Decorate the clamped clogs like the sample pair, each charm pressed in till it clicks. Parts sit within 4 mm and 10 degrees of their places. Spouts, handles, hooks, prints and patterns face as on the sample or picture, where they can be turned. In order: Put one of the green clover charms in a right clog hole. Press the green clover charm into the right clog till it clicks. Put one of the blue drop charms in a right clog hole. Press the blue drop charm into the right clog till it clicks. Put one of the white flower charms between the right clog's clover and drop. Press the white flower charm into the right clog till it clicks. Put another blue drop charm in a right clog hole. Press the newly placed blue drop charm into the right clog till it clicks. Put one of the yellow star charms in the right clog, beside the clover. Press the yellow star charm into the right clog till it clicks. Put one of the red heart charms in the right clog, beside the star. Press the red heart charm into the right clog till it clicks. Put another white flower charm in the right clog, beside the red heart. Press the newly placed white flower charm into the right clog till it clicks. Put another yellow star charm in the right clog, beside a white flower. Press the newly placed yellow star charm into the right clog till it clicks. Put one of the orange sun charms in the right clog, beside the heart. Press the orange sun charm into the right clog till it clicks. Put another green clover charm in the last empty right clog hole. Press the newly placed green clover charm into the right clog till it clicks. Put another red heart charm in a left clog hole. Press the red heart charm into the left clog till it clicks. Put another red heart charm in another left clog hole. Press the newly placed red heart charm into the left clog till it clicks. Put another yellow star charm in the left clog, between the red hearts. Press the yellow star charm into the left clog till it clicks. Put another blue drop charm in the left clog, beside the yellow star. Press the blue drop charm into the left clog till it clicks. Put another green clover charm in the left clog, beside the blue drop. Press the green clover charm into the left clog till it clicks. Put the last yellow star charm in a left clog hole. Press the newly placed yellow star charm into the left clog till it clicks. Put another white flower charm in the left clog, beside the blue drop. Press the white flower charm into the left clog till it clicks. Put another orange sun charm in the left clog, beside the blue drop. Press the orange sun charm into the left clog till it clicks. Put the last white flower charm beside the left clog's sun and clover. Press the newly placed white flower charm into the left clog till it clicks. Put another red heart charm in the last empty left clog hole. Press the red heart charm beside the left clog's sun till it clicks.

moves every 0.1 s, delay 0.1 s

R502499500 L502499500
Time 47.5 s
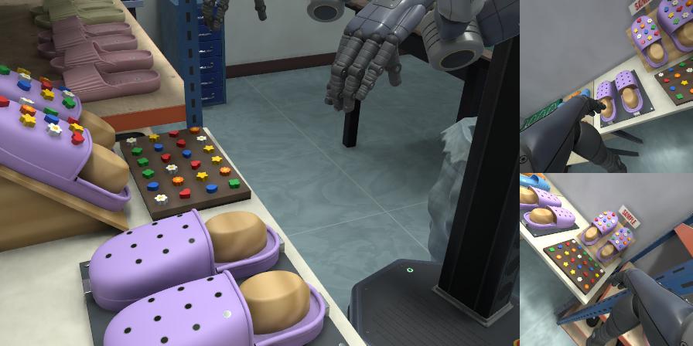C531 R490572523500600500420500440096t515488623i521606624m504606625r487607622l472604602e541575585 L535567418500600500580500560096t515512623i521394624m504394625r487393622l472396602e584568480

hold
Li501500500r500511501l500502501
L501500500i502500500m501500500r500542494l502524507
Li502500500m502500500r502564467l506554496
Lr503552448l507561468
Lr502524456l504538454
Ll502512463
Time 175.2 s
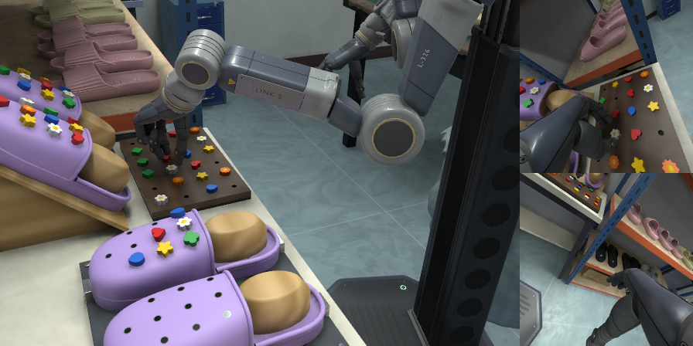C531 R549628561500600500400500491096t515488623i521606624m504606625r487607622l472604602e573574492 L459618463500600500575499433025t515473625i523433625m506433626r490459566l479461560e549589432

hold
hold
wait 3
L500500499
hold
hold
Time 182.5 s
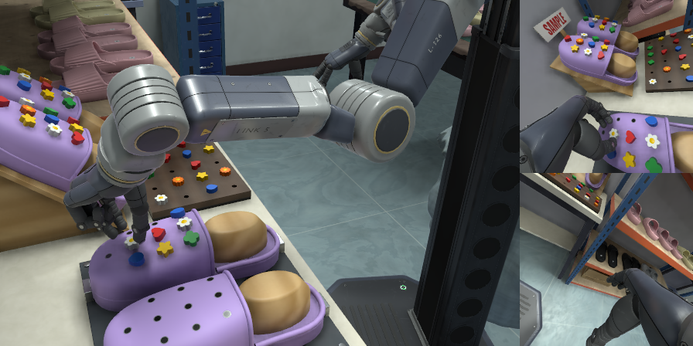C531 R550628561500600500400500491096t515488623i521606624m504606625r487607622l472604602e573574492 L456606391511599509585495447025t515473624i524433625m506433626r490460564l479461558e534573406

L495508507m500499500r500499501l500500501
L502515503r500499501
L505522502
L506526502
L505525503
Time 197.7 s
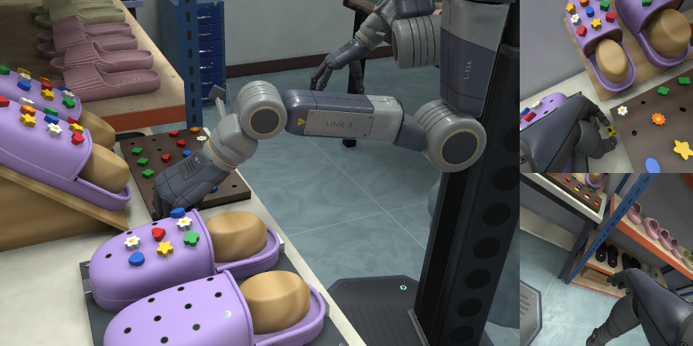C531 R550628561500600500400500491096t515488623i521606624m504606625r487607622l472604602e573574492 L467628429489597524592500540010t515471625i515435625m506457574r490460566l479461559e573594437

Lt500494499i501504500
Lt500498499i500501500
Lt500495498i500503499m500500499r500500499l500500499
Lm500500497r500500497l500499498
Lt500494499
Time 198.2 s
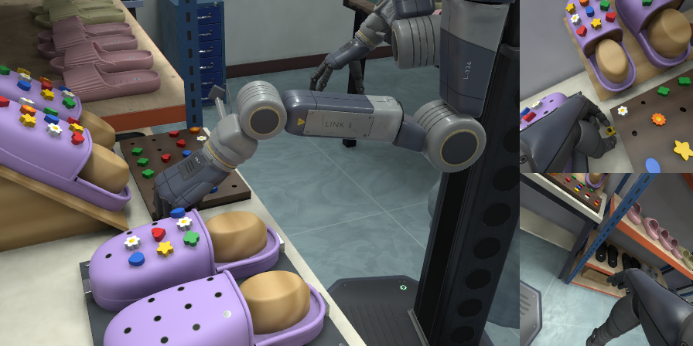C531 R550628561500600500400500491096t515488623i521606624m504606625r487607622l472604602e573574492 L467628429489597524592500540008t516469624i515437625m506456573r490460565l479461558e573594437

Lm500500497r500500497l500499498
Lt500493499i501505499m500500498r500499498l500500498
Li501506498m500500497r500499498l500500498
Lt500493498m500500497r500499498l500500498
Lm500500497r500500497l500499498
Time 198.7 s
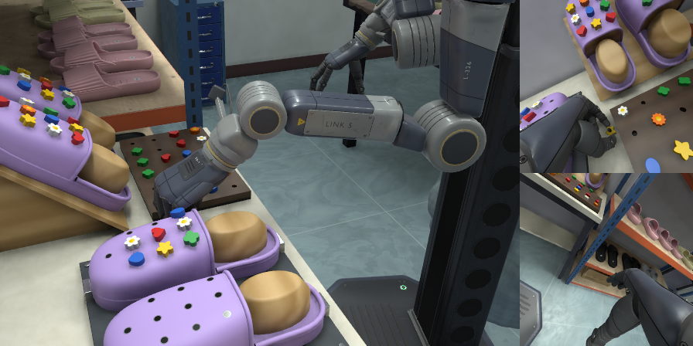C531 R550628561500600500400500491096t515488623i521606624m504606625r487607622l472604602e573574492 L467628429489597524592500540007t516469625i515437625m506456569r490459562l478460556e573594437

Lt500492498m500500497r500499497
Ll500499498
hold
hold
L500498500
L500495501
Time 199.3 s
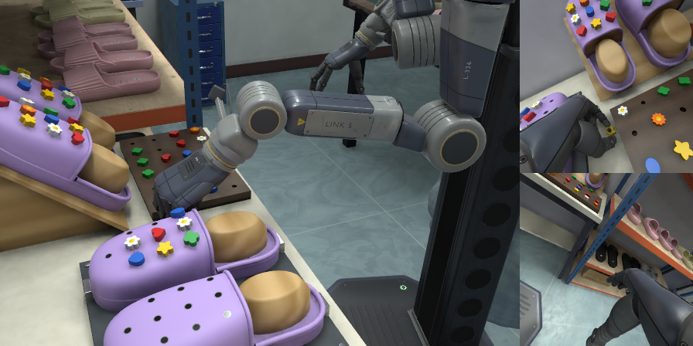C531 R550628561500600500400500491096t515488623i521606624m504606625r487607622l472604602e573574492 L467628429490597524592500540007t516469624i515437625m506456566r490458558l478459553e573594437

L500491501t500494498i500505499
L501488501499500500500t500495499l501500501
L501487501493502501500m500500501r500500501
L501486502486505502500
L501485503483506502500
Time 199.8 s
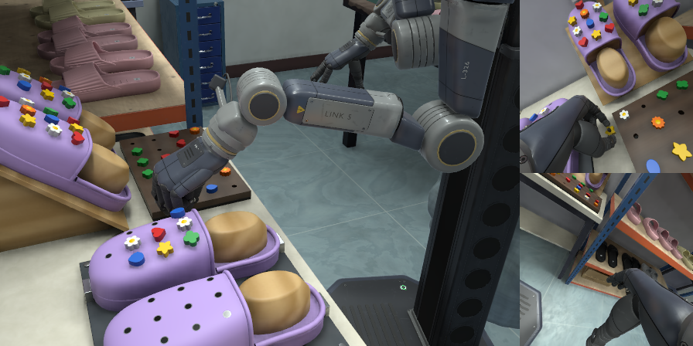C531 R549628561500600500400500491096t515488623i521606624m504606625r487607622l472604602e573574492 L467623429489598517592504538007t515468625i515436625m506456566r490458559l479459553e572594436

L502483504483506502500
L505484507482506502500
L508487510482506501500t501495499l500501500
L510492512483506500500
L512495514483506500500
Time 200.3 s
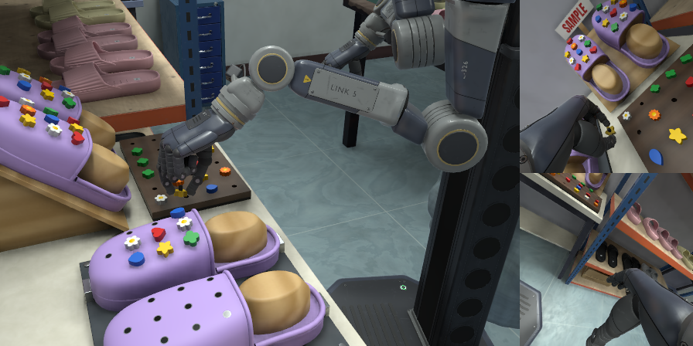C531 R550628561500600500400500491096t515488623i521606624m504606625r487607622l472604602e573574492 L470615432486597482596518522007t515468625i515436625m506456566r490458559l479460554e575594437

L513497515483506500500
L513499515482505500500
L513501515482505499500
L513501515483505498500
L513502515483505498500
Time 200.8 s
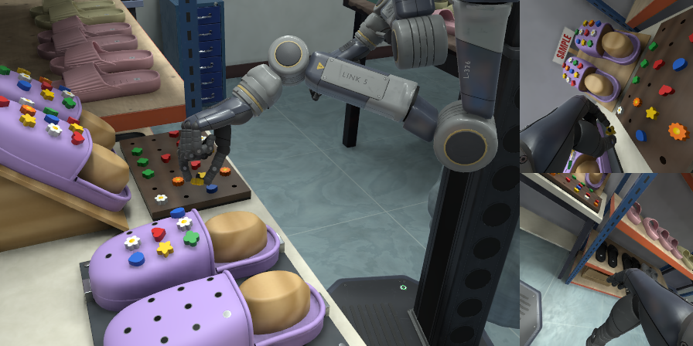C531 R549628561500600500400500491096t515488623i521606624m504606625r487607622l472604602e573574492 L476614439484586452598521505007t516468625i515436625m506456566r490458559l478460554e581594436

L513503515482505498500
L513503514482504498500
L513503514483504497500
L513503514483504496500
L512504514482504496500
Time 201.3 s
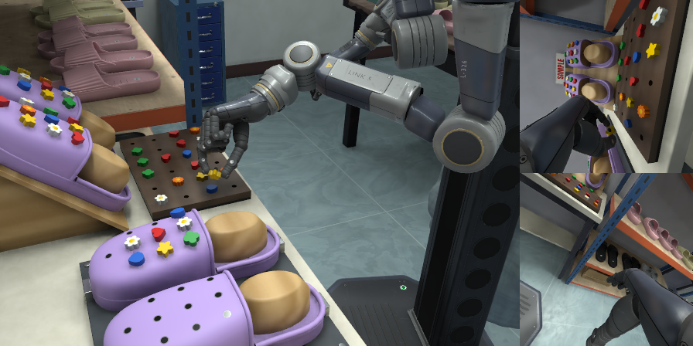C531 R550628561500600500400500491096t515488623i521606624m504606625r487607622l472604602e573574492 L482615445482569430598516491007t516468625i515436625m506456566r490458559l478460554e581594435

L512505514482503496500
L512505514483503496500
L511506511483502496500
L508508508483502496500
L504507505487502497500
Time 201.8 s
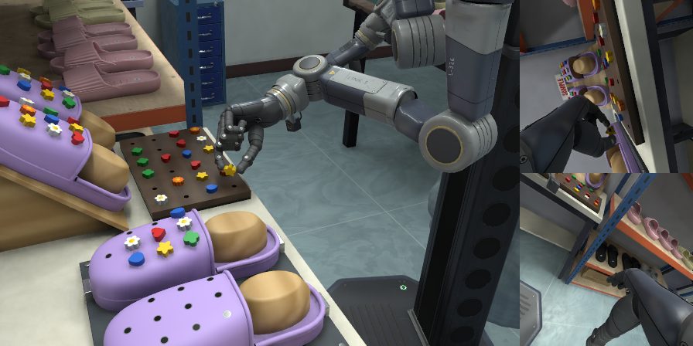C531 R550628561500600500400500491096t515488623i521606624m504606625r487607622l472604602e573574492 L488617452482543412598504482007t516468625i515436625m506456566r490458559l478460554e577594435

L502505502493501498500
L501503500497500499500
hold
hold
hold
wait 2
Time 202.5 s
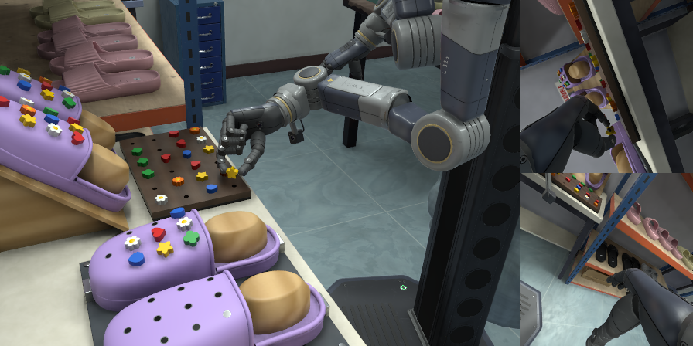C531 R549628561500600500400500491096t515488623i521606624m504606625r487607622l472604602e573574492 L489619452482534408598500481007t516468625i515436625m506456566r490458559l478460554e574594435

L501500499
hold
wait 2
L499505497
L497510495
L498509496
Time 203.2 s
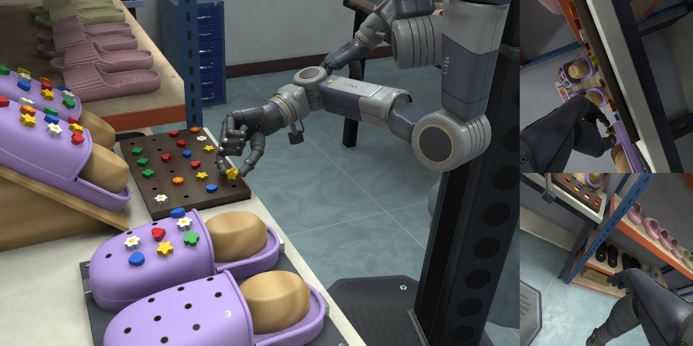C531 R550628561500600500400500491096t515488623i521606624m504606625r487607622l472604602e573574492 L488620451482534408598500481007t516468625i515436625m506456566r490458559l478460554e575594435

L500506499
L501504500
L501502501t500496499i500504499
Lt500499500i500501500
Lt500501500i500499500
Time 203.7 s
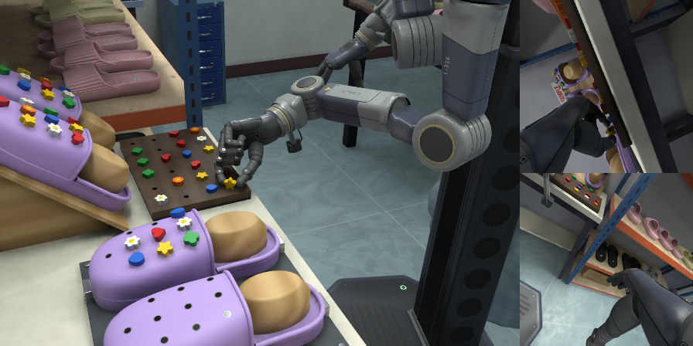C531 R550628561500600500400500491096t515488623i521606624m504606625r487607622l472604602e573574492 L488623451482534408598500481007t515468625i515436625m506456566r490458559l478460554e574594435

Lt500502500i500498500
Lt500503500i500497500
Lt500505500i500496500
Lt500507500i500496500m500500502r500501503l500500502
L501498500m500499504r500502503l501502503
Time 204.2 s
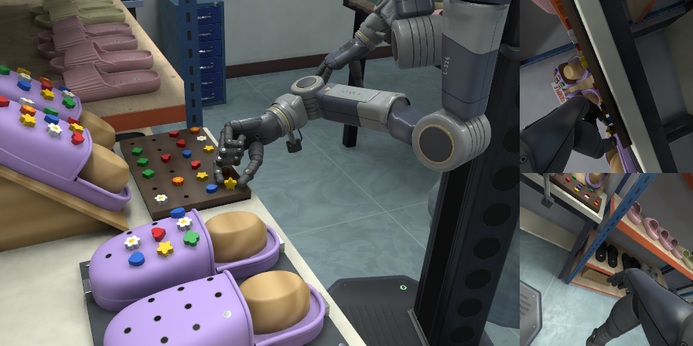C531 R549628561500600500400500491096t515488623i521606624m504606625r487607622l472604602e573574492 L488623451482534408598500481014t515473625i515432625m506456567r490458559l478460554e574594435

L501496500r500502504
L501492500m500499503r500501503l501501503
L500488499501500500500m500500502l500500502
L500490499507500499500m500500502r500500502
L501493499515500497500l500500501
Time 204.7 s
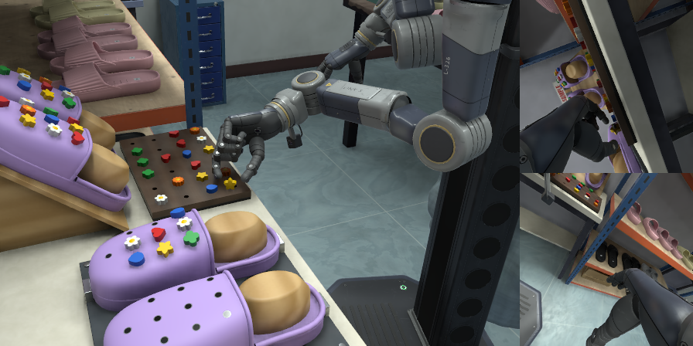C531 R549628561500600500400500491096t515488623i521606624m504606625r487607622l472604602e573574492 L488620451482535408598500481020t515477625i515430625m507455571r490460564l479462558e575594435

L501494499518500496500m500500502
L501494498519500497500r500500501l500499501
L500494498519500497500
L500494498518500496500m500501501
L500494498518500497500
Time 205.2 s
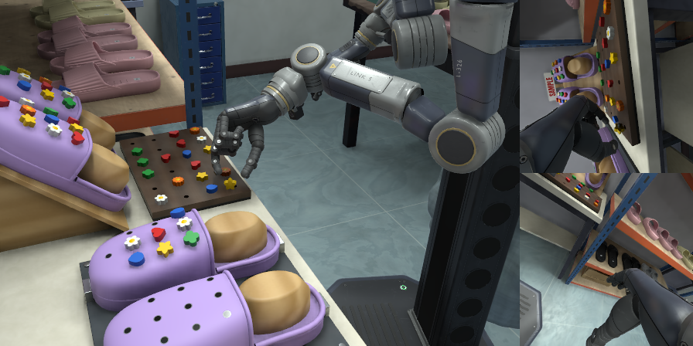C531 R550628561500600500400500491096t515488623i521606624m504606625r487607622l472604602e573574492 L488618450485564424598500481020t515477625i515430625m507456573r491460566l479461559e581594435

L500495498519500497500
L501495498519500496500
L500495497518500496500
L500495497518500497500
L500496497519500497500
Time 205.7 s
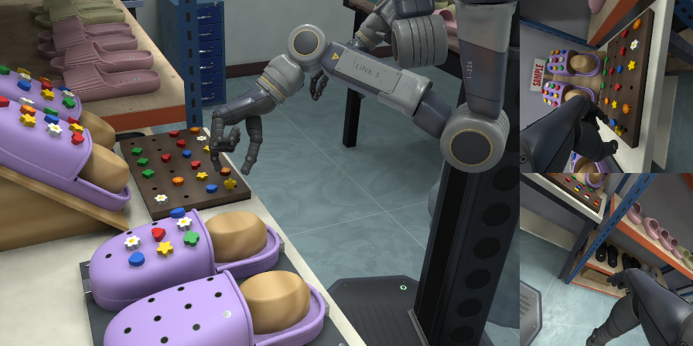C531 R550628561500600500400500491096t515488623i521606624m504606625r487607622l472604602e573574492 L488616450491589454598500481019t515477625i515430625m507457574r491460566l479461559e584594436

L501496497519500496500
L501496497518500496500
L500497496518500496500
L500498496519500496500
L499498496519500497500
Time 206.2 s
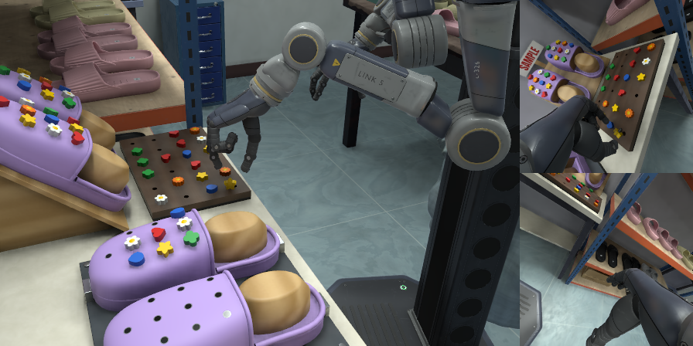C531 R550628561500600500400500491096t515488623i521606624m504606625r487607622l472604602e573574492 L488615450498599484598499481019t515477625i515430625m507457574r491460566l479461559e584594438

L499499495519499497500
L500500495519500497500
L500501495519500496500
L499502495519500496500
L499502496518500497500
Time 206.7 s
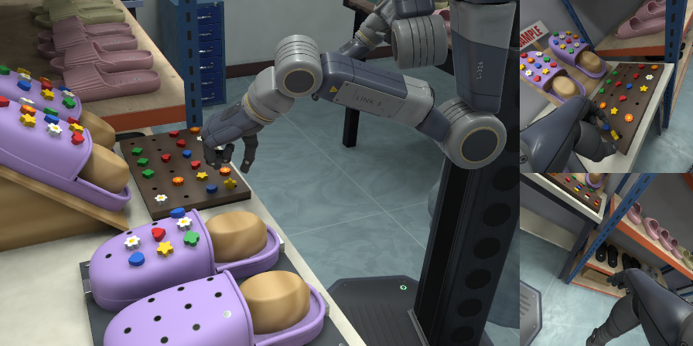C531 R550628561500600500400500491096t515488623i521606624m504606625r487607622l472604602e573574492 L487615448504598521598500481019t515477625i515430625m507457574r491460566l479461559e581594439

L500502497518500497500
L501502497518500497500
L501502498514500497500
L501501499508500498500
L501500500504500499500
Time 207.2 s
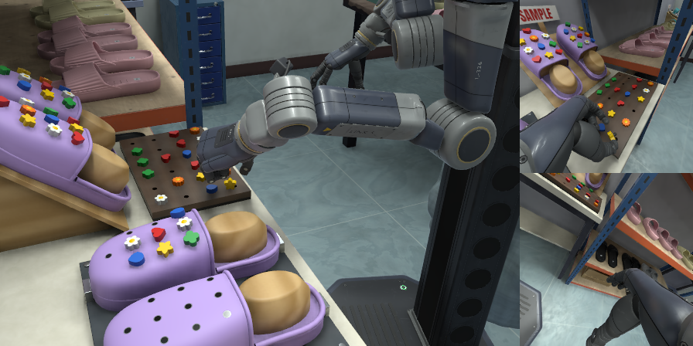C531 R549628561500600500400500491096t515488623i521606624m504606625r487607622l472604602e573574492 L487616447510586551598500481019t515477625i515430625m507457574r491460566l479461559e577594439

L501500501501500500500
hold
hold
hold
hold
L501504501499492500500t500496499i500502500
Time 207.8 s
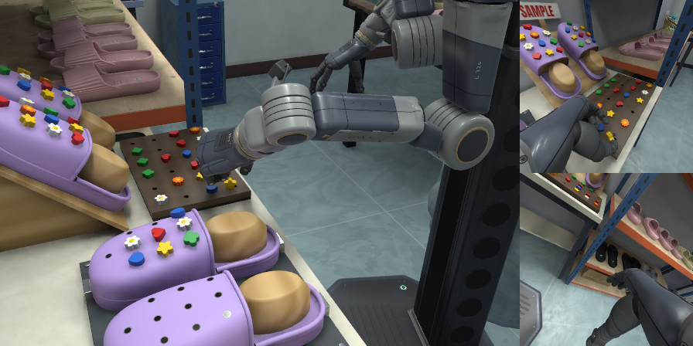C531 R549628561500600500400500491096t515488623i521606624m504606625r487607622l472604602e573574492 L487616447511584553598500481019t515477625i515430625m507457574r491460566l479461559e576594438

L502508502498486500500t500494499i500504499m500500498r500499498l500500498
L503509502499490500500t500497500i500502500m499500500r499500500l500501500
L502509501t500496499i500503499m500500498r500499498l500500499
L500509500t500502500i500499500m500500501r500500501l500500501
L500508500t500497500i500502500
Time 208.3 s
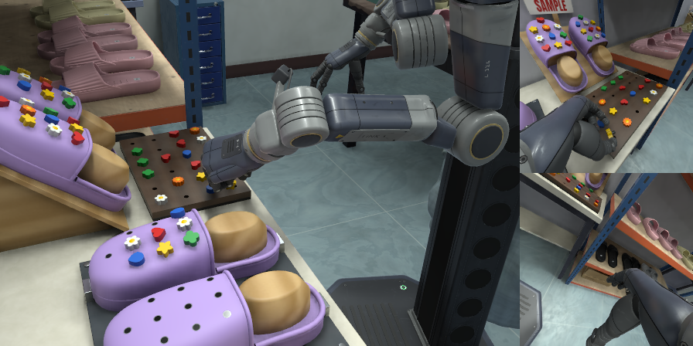C531 R550628561500600500400500491096t515488623i521606624m504606625r487607622l472604602e573574492 L487620448503585553600499494012t515472624i515433625m506457573r490460565l478461559e583594441

L500505501
L500502501
Lt500496500i500503500
Li500503500
L500500500t500499500i500503500
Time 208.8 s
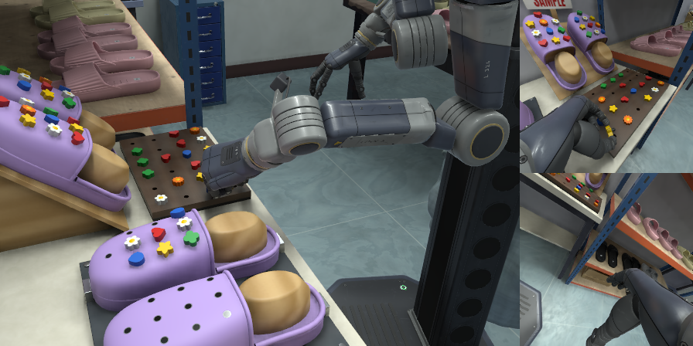C531 R550628561500600500400500491096t515488623i521606624m504606625r487607622l472604602e573574492 L487622448504585553600499494009t515469624i515435625m507457574r490460566l478461559e583594441

Lt500498499
Lt500497499m500500498r500500498l501500498
Lt500495499i500503499m500500497r500500497
Lm500500497l501500497
Lm500500497r500500497
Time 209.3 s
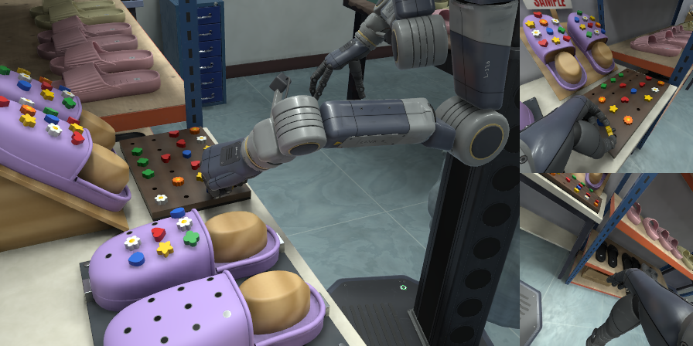C531 R550628561500600500400500491096t515488623i521606624m504606625r487607622l472604602e573574492 L487623448504585553600499494008t516469624i515436625m507457572r490460564l479461558e583594441

Ll500499498
Lm500500498r500499498
L501499500i501504499
L501497500t500495499m500500499l500500499
L501495500m500499499r499499499
L501493501i500504499
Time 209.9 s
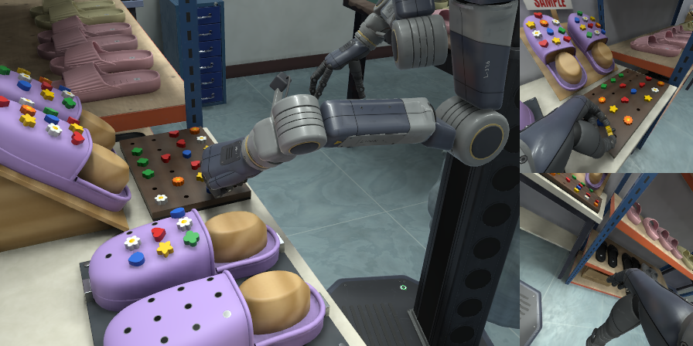C531 R549628561500600500400500491096t515488623i521606624m504606625r487607622l472604602e573574492 L487622448504585553600499494008t515469624i516436625m507457569r490459561l479460555e583594441

L501492501498500501500m500500499
L501493502492501502500
L501495503486501502500
L501495503483501503500
L501495503482502503500
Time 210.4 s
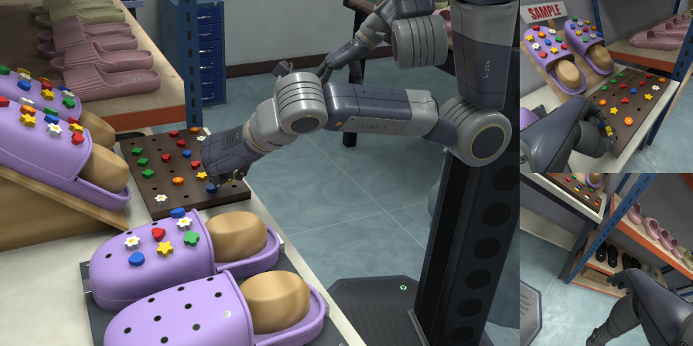C531 R549628561500600500400500491096t515488623i521606624m504606625r487607622l472604602e573574492 L487619448502592540600501493008t515469624i515436625m507456567r490458560l478460555e584594441

L501495503482502502500
L501496503482502503500
L502496504482502503500
L502497505482502502500
L502497505482501502500
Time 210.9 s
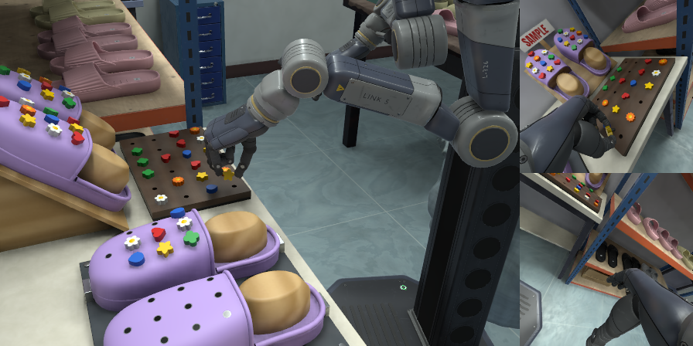C531 R549628561500600500400500491096t515488623i521606624m504606625r487607622l472604602e573574492 L487617448498600507599503489008t515469624i515436625m507456567r490458560l478460555e586594440

L503498505482501502500
L503500505482502502500
L503501505482502502500
L503501506482502501500
L503501506482501501500
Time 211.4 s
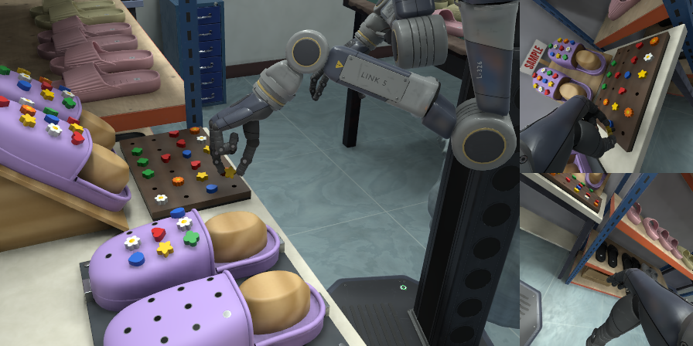C531 R550628561500600500400500491096t515488623i521606624m504606625r487607622l472604602e573574492 L488617450494596473599502485008t515469624i515436625m507456567r490458560l478460555e587593437

L502502505481501502500
L502502505481502502500
L502503504482502501500
L502504504482501501500
L502504504482501501500
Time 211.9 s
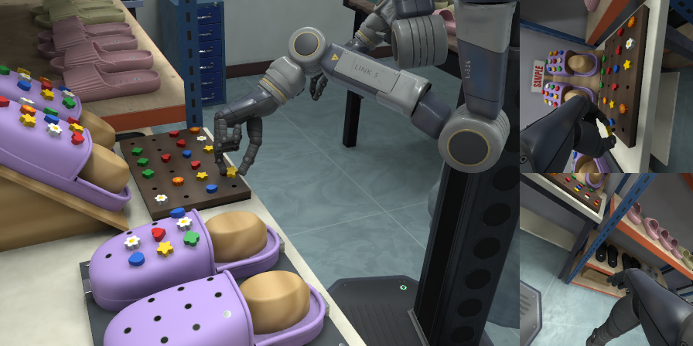C531 R550628561500600500400500491096t515488623i521606624m504606625r487607622l472604602e573574492 L489618451490581442598499482008t515469624i515436625m507456567r490458560l478460555e583594435

L502504503482501500500
L501504502482501500500
L501504502483501501500
L501503501487501501500
L501502501492501500500
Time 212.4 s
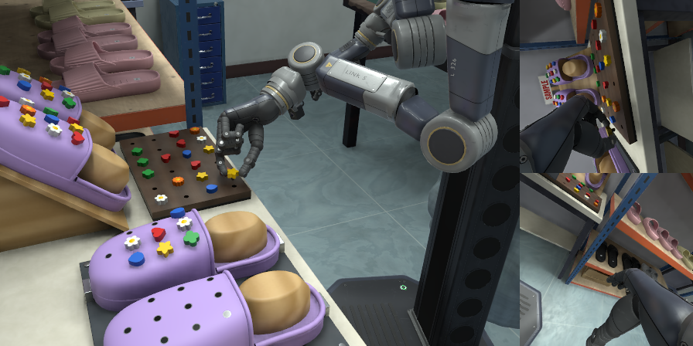C531 R549628561500600500400500491096t515488623i521606624m504606625r487607622l472604602e573574492 L489619452487555418598494481008t515469624i515436625m507456567r490458560l478460555e577594435

hold
L501500500499500500500
hold
hold
L502503502
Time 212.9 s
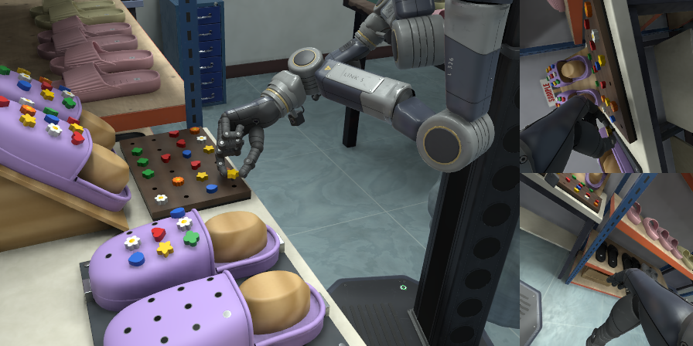C531 R549628561500600500400500491096t515488623i521606624m504606625r487607622l472604602e573574492 L489620452487553416598493481008t515469624i515436625m507456567r490458560l478460555e576594435

L503506504
L502506503
L501505501
L501504500
L501504500
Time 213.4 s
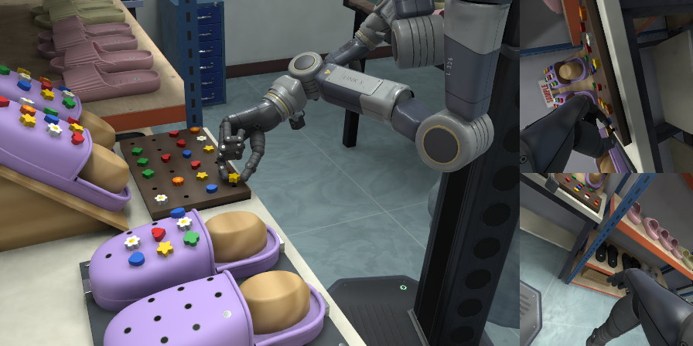C531 R549628561500600500400500491096t515488623i521606624m504606625r487607622l472604602e573574492 L489622453487553416598493481008t515469624i515436625m507456567r490458560l478460555e576594435

L501503500
L501502500
L501501500t500496499i500503500
L501501500t500497499
Lt500499500i500501500
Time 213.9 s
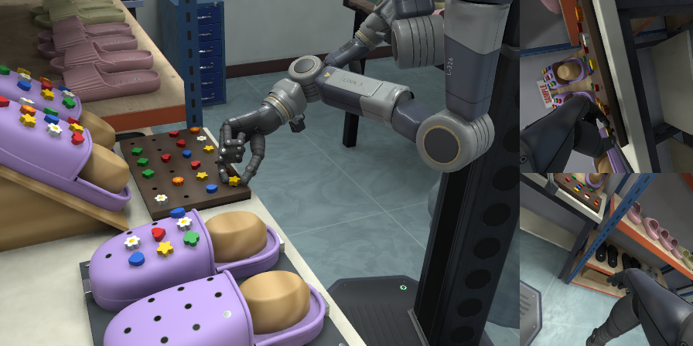C531 R549628561500600500400500491096t515488623i521606624m504606625r487607622l472604602e573574492 L489624453487553416598493481008t515469624i515435625m507456567r490458560l478460555e576594435

L501499500t500501500i500500499
Lt500502500i500498499
Lt500504500i500497500
L500499500t500504500i500496500
L500497500t500505500i500498500m500500502r500500502l500500501
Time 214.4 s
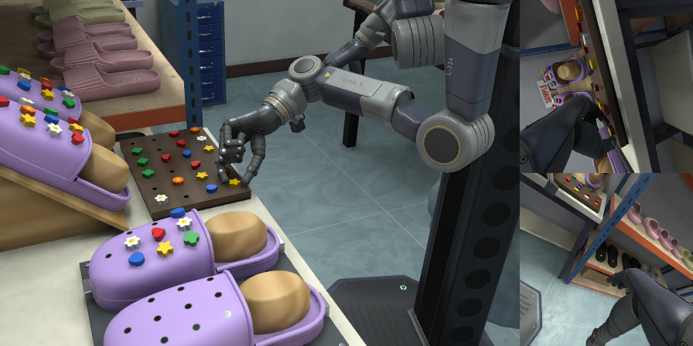C531 R549628561500600500400500491096t515488623i521606624m504606625r487607622l472604602e573574492 L489624453487553416598493481012t515472624i515433625m507456567r490458560l478460555e576594435

L501493500i500499500r500501503l500501502
L501490500502500500500m500500505r500502503l500501504
L501491499508499501500m500500502r500501503l501501503
L501492498514498501500m499500502
L501493498518497501500m499500502r500500502l501500501
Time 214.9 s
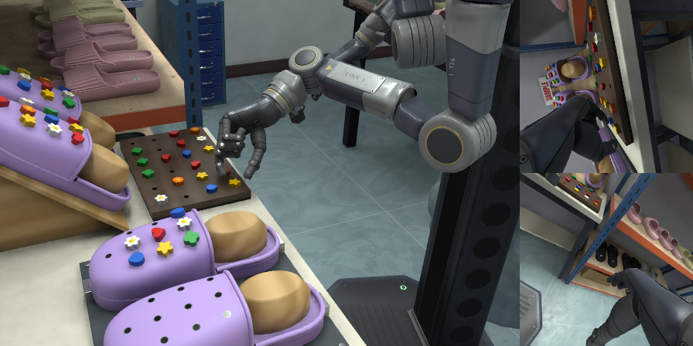C531 R549628561500600500400500491096t515488623i521606624m504606625r487607622l472604602e573574492 L489620453488559421598495481017t515476624i515431625m507457571r490460564l478461558e577594435

L500493498519497501500l500500501
L500493498518497500500m500500502
L500493498518496500500m500500502r500500501
L500493498518496500500
L501493497518496500500
